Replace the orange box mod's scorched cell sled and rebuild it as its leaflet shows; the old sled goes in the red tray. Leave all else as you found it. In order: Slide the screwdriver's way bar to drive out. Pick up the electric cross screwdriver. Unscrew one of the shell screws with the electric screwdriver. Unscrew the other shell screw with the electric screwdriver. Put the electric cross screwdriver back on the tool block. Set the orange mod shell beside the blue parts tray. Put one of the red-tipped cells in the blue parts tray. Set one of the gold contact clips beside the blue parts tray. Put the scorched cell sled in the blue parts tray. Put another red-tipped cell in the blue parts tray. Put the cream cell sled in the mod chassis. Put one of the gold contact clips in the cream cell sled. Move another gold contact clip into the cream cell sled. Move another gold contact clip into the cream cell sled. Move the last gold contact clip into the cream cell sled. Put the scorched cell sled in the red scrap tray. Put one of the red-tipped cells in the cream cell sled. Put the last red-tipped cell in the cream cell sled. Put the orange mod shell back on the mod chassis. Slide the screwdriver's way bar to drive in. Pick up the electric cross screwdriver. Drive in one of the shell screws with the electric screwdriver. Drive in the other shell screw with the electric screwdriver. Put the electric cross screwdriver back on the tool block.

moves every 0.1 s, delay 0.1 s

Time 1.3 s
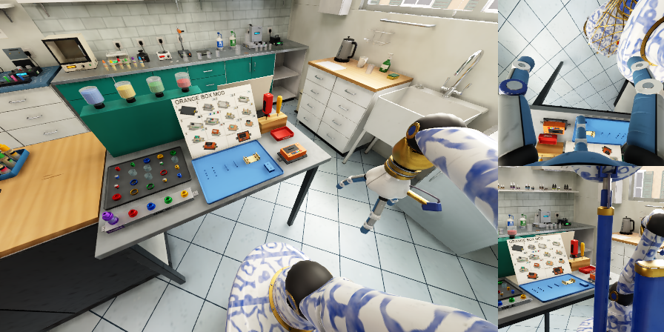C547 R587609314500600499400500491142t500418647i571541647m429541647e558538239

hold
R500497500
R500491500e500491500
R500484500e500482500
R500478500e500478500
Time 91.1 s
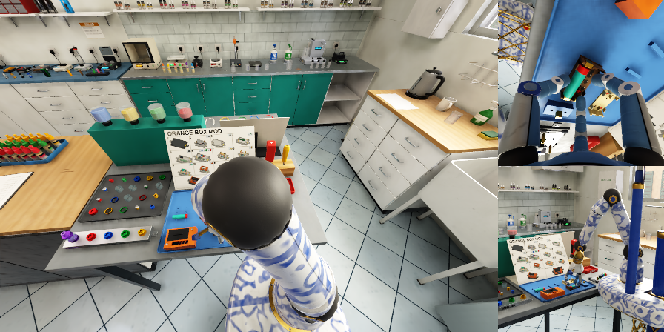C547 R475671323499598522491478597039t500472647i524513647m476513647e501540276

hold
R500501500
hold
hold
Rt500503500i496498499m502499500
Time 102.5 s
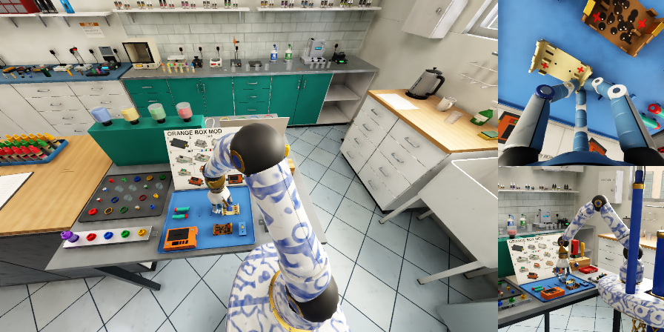C547 R471673348500600500400500490007t500490647i510506647m490506647e506549306

Ri495496499
Ri495496499
Rt500507496i493495495m508495496
Rt500513493i487491490m516491491
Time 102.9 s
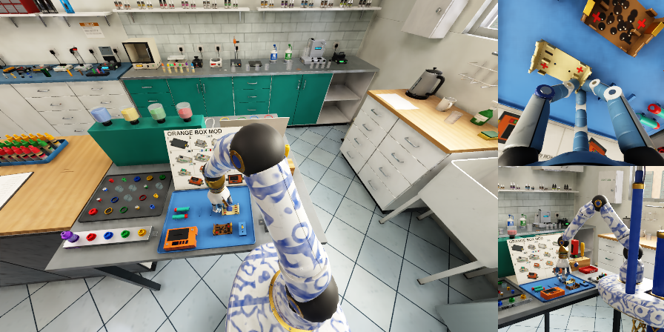C547 R471673348500600500400500490006t500488647i507505647m489506647e506549306

Rt500518490i481488485m521488486
Ri482488486m518489488
Ri483489487m518489487
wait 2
R500489500e502495493
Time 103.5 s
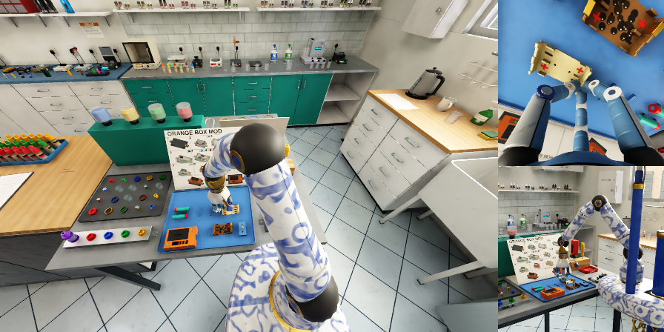C547 R471673348500600500400500490000t500491646i505504646m494505645e506549306

R502477500e507489487
R509469498e514485484
R518468497
R534478494
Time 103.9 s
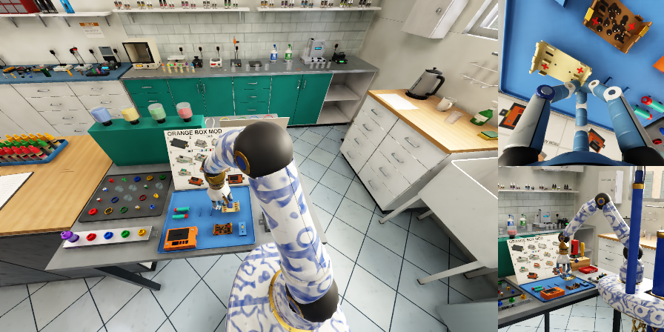C547 R474663347500600500400500490000t500491646i505504646m494505645e512543300

R548490491
R554496490
R556497490
R556497490
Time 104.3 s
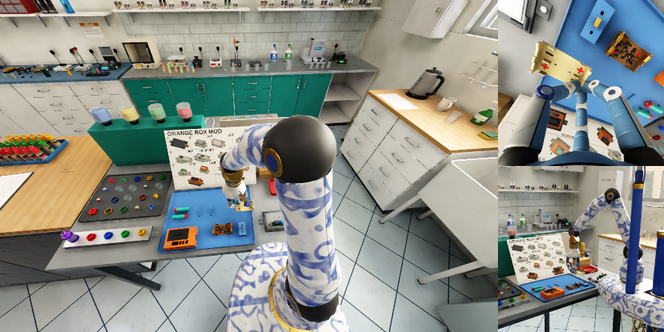C547 R491658344500600500400500490000t500491646i505504646m494505645e520538294

R555498489499501498500
R552500490
R547504492
R531513495500500499500
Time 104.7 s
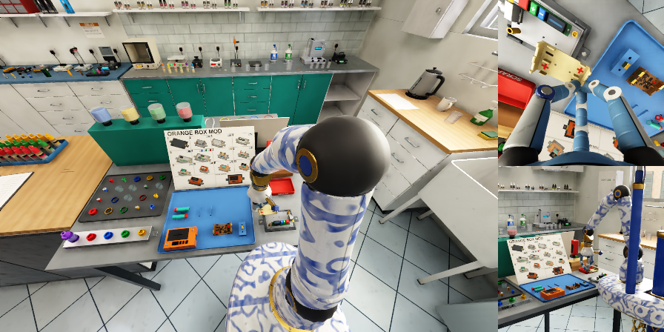C547 R517658339500600500400500491000t500491646i505504646m494505645e531534286

R512521498
R502521500
R500517500
R500509500
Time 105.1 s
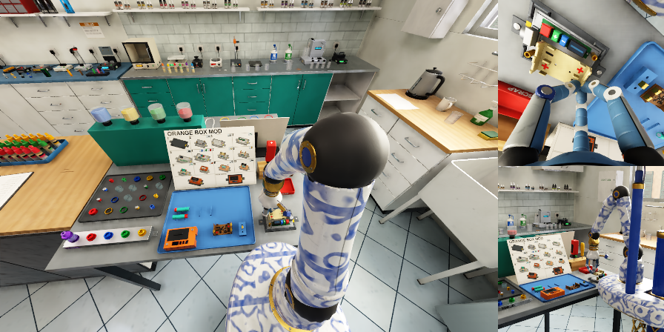C547 R523666338501600500400501491000t500491646i505504646m494505645e530536293

hold
R500500500
hold
hold
hold
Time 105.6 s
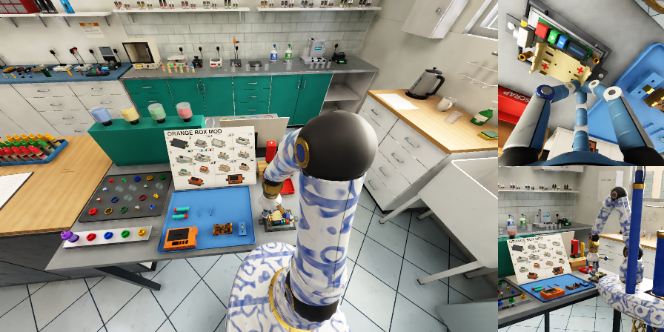C547 R523667338501600500400501491000t500491646i505504646m494505645e530537294

hold
R500500499500500499500
R500503498500500496500
R499504498
R499505499500501498500
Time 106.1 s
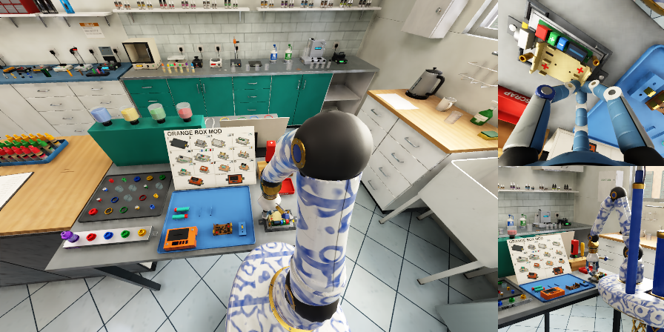C547 R523668337504600500401504491000t500491646i505504646m494505645e528537294

R501505500
R500505500
R500504500
R501498500
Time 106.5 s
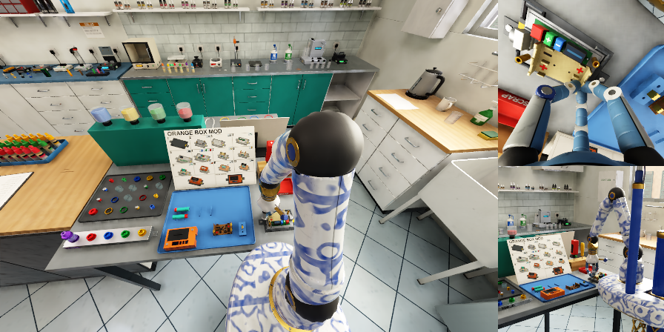C547 R523670337505600500400505492000t500491646i505505646m494505645e528538296

R501497500
hold
hold
hold
hold
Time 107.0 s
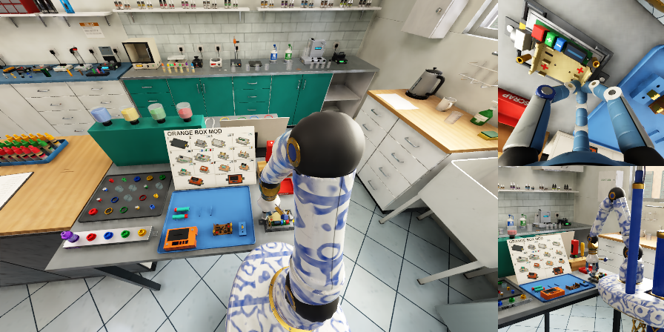C547 R523670337505600500400505492000t500491646i505505646m494505645e528538296

R500497500
R500495500
hold
hold
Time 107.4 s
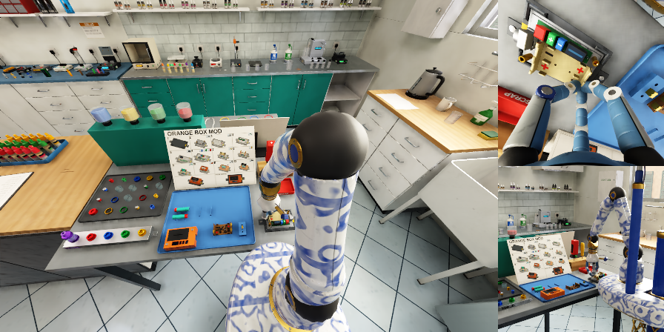C547 R523668338505600500400505492000t500491646i505505646m494505645e528537295

hold
R500501500499499501500
R500503500499499503500i484488488
R501504501500500504500
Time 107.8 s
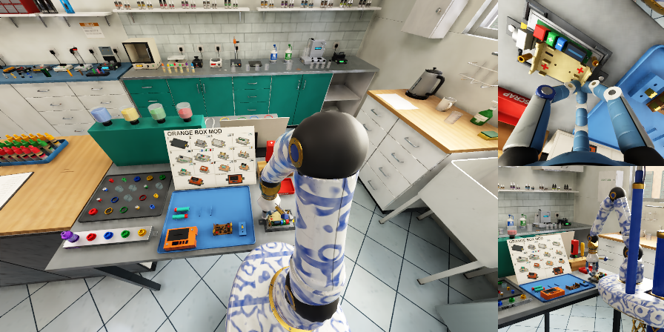C547 R523669337503600499400503491000t500491646i505505646m494505645e529537296

R501504501
R500505500
R500505500
R500504500
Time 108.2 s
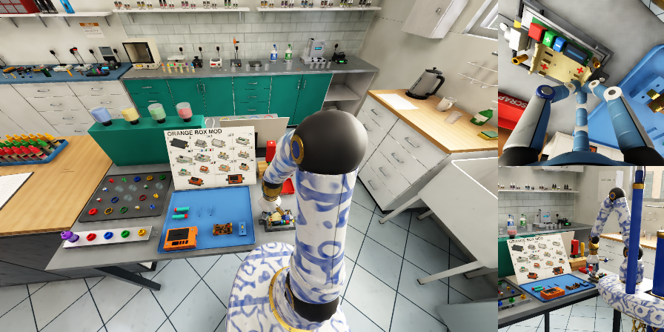C547 R523671338501600499400501491000t500491646i505505646m494505645e529538297

R500500500
hold
R500500500
hold
hold
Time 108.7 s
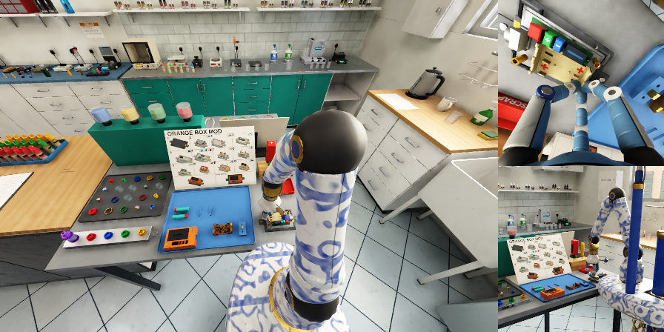C547 R523671338501600499400501491003t500489647i506505646m493506646e529538297

hold
Rt500511494i489492492m512492492
Rt500503498i497497498m504497498
Rt500499500i501500500m499500500
Rt500499500i501501500m499501500
Rt500499500i501501500m498501500
Rt500498500i502501500
Rt500494500i507503500m495502500
Rt500494500i508503500
Rt500496500i506502500m495502501
Rt500499500
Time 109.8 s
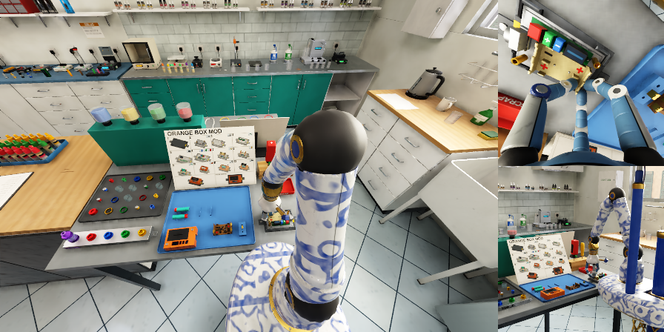C547 R523671338501600499400501491015t500483647i513508646m489508646e529538297

R500498500m498500501
R500490500m498500500
R499481499499499500500
R494473498495496501500
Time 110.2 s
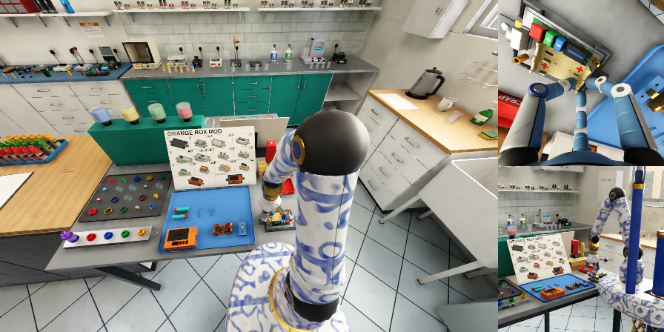C547 R523668337501600499400501491018t500483647i514509646m486508646e530536293

R486472498490493502500
R476482496483487503500
R466493494476482504500
R462498493473479505500
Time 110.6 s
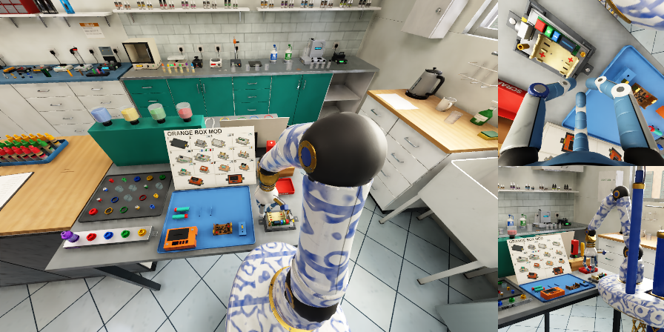C547 R517659336500599485402496480018t500483647i515509646m485508646e530536293

R462500493473479506500
R465504492476481505500
R470509493479484504500
R481514496486491503500
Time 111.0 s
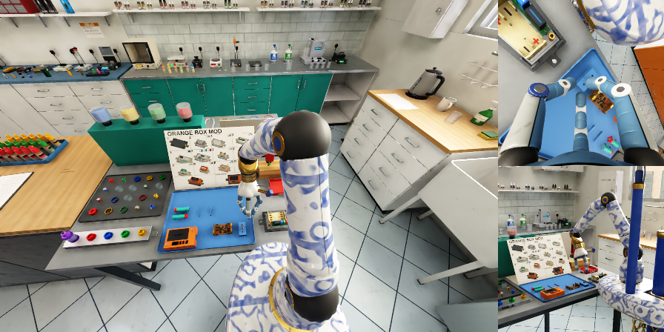C547 R500659331505584446414476454018t500483647i515509646m485508646e521550316

R491516498494496502500
R498510499
R500503499
hold
